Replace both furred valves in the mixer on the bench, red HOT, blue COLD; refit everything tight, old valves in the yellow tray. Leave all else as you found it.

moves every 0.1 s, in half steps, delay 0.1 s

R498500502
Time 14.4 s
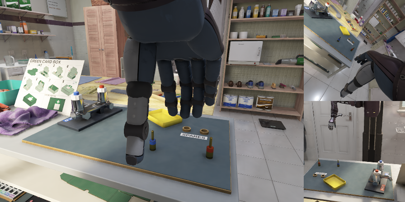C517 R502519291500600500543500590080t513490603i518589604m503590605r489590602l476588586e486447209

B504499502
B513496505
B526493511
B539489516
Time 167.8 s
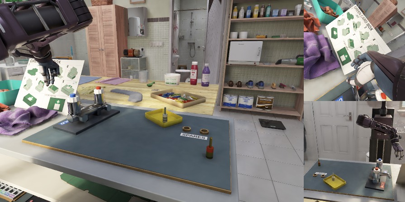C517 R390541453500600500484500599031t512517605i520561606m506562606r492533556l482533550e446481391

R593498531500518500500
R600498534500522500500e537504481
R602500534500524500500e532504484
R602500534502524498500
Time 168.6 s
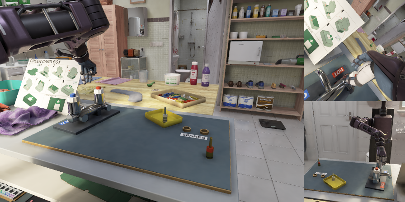C517 R430543466500600500513500599031t512517605i520561606m506562606r492533556l482533550e460486385

R550514517502510500500
R532512510
R515506505
R502502502
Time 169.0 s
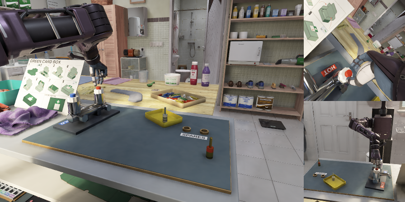C517 R438546469500600500518500598031t512517605i520561606m506562606r492533556l482533550e461489385

hold
hold
hold
R496508499
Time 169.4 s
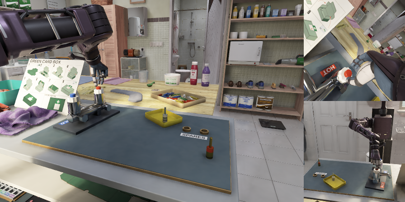C517 R438546469500600500518500598031t512517605i520561606m506562606r492533556l482533550e461489385

R496518499t500506500i500493500m500494500e495502505
R496526499
R498524500t500506500i500493500m500493500
R498516498t500505499i500493499m500493499
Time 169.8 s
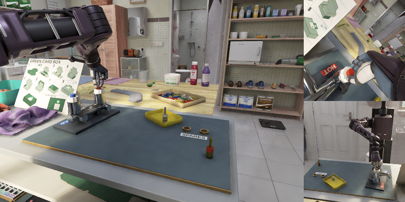C517 R437550469500600500517500598020t513523605i520554606m506556606r492533556l482533550e460490385

R498508498t500500499i500493499m500493499
Ri500498500m500498500
Rt501513496i498493497m499494497r500500499l500500499
Rt503527490i497489495m499489494r500500498l500500498
Rt504535484i497484493m499484492r500500497l501500498
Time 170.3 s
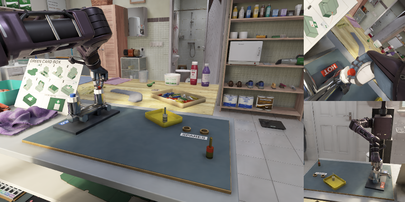C517 R437550469500600501517499598015t513523604i520551605m505552605r492533555l482533549e460491385

Rl501500498
Rt504532485i498484493r500500498l501500498
Rr500500498l500500498
R498500498r500500498l500500498
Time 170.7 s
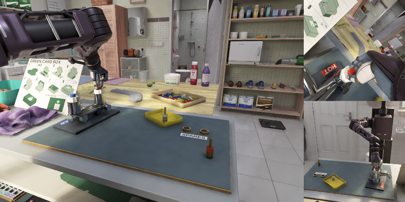C517 R437550469500600501518499598013t513525604i521550605m507552605r492533552l483533547e460491385

R498494498
R498486498i495485494m497484492r500500498l500501498
R498480498
R498474498
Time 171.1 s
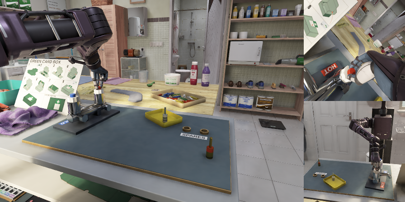C517 R437550469500600500518500598013t513525604i522550605m507552605r492533550l482533545e460490385

R498472498r499501499l500501499
R496484499
hold
Ri497483493r500501499l500501499
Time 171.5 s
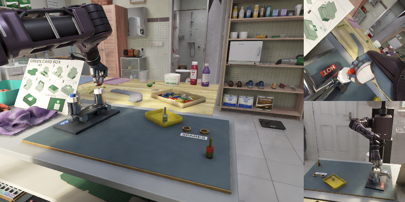C517 R437546469500600501517499598013t513525604i520551605m505552605r492534549l482534544e460488385

R498498498
hold
R500498498t503530486i497485493m499485492r500501499
R511494494t502527489i497486494m500486493
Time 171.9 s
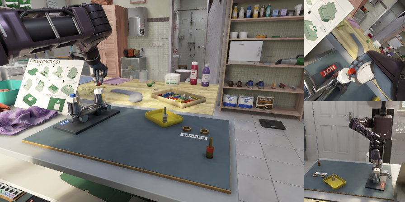C517 R437546469500600501517500598013t513525604i521550605m505552605r492535548l482535543e460488385

R528492489500502500500t502524490i497488495m501487494r500501499
R554504482500508500500t503523491i497489496m501489495
R571526476500514500500t503522492i497490496m499489495
R576556473500518500500t503521492e536524475
